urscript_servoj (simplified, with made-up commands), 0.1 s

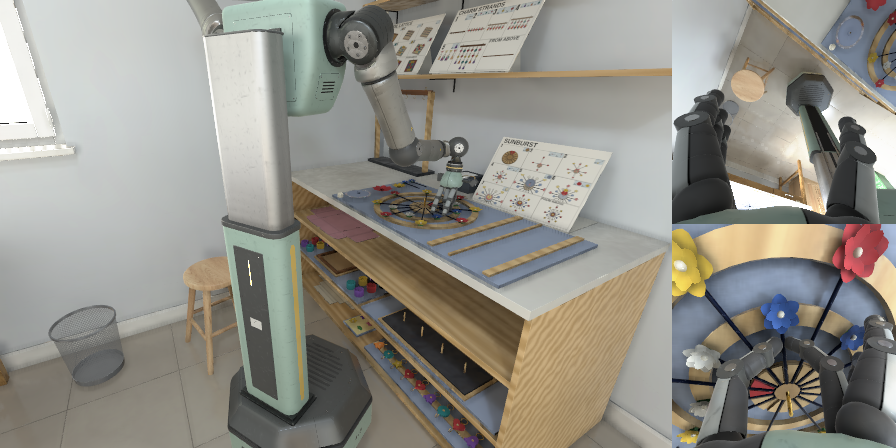R joints 24 9 -3 63 67 -101 118, 522 -365 837, -12 2 -99, -99 11 13, 0, tips 0 -11 145, 23 91 138, 0 7 147, -23 90 139. L joints 162 52 -139 121 -84 39 -127, 410 330 1315, 0 0 -100, 0 -100 0, 126, tips 0 76 145, 23 -74 147, 0 -74 147, -23 -74 147. Torso joints 888. Base. Camera -786 -691 1308, 78 50 -38, 54 -84 -2
right: servoj([0.4213, 0.1544, -0.0559, 1.1065, 1.1647, -1.7650, 2.0607])
right: rq_move(254)
right: set_thumb([0.000, -0.011, 0.145])
right: set_index([0.023, 0.091, 0.138])
right: set_middle([0.000, 0.007, 0.147])
right: set_ring([-0.023, 0.090, 0.139])
left: servoj([2.8187, 0.9097, -2.4206, 2.1160, -1.4632, 0.6809, -2.2117])
left: rq_move(0)
left: set_thumb([0.000, 0.076, 0.145])
left: set_index([0.023, -0.074, 0.147])
left: set_middle([0.000, -0.074, 0.147])
left: set_ring([-0.023, -0.074, 0.147])
set_torso([0.888])
set_base([0.000, 0.000, 0.0000])

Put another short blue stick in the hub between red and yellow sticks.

right: servoj([0.4245, 0.1434, -0.0465, 1.0972, 1.1622, -1.7481, 2.0601])
right: rq_move(255)
right: set_thumb([0.000, -0.005, 0.143])
right: set_middle([0.000, -0.002, 0.142])
right: set_ring([-0.023, 0.090, 0.140])
set_base([0.000, 0.000, 0.0002])
